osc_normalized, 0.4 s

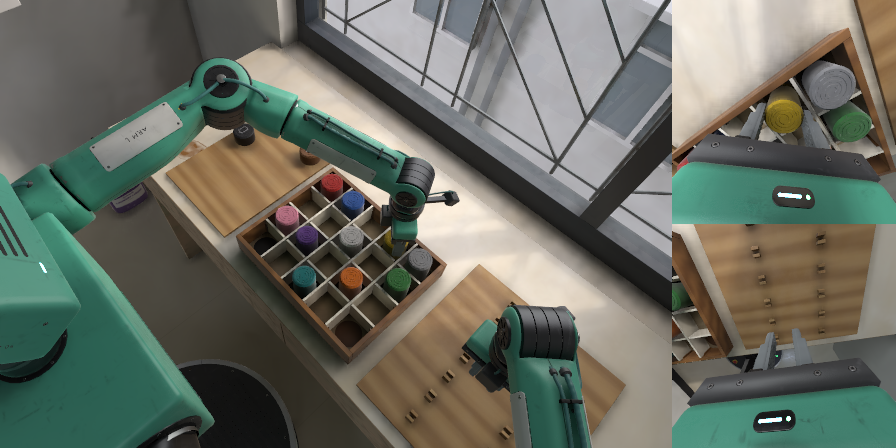R 503 -382 189, 0 0 -100, 1 -100 0, 25. L 649 -73 71, 0 0 -100, -71 -71 0, 52. Base. Camera 191 -337 935, 38 38 -85, 73 -68 2

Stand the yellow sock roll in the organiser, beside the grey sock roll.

[0.000, 0.000, 0.000, 0.000, 0.000, 0.000, 0.55, -0.002, 0.004, -0.010, 0.000, 0.000, 0.000, -0.17, 0.000, 0.000, 0.000]
